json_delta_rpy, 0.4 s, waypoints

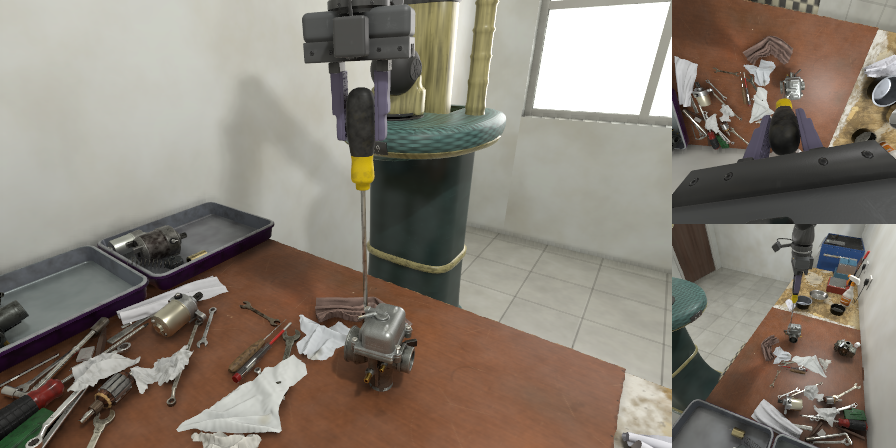R 542 237 349, 0 3 -100, -37 93 3, 33. Camera 923 500 437, -71 -57 -41, -61 79 -3

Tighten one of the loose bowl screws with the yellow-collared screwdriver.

{"arm": {"position": {"x": -1.4, "y": 1.5, "z": 0.6}, "rotation": {"roll": 0.0, "pitch": 0.0, "yaw": 2.1}, "grip": 0.21}}
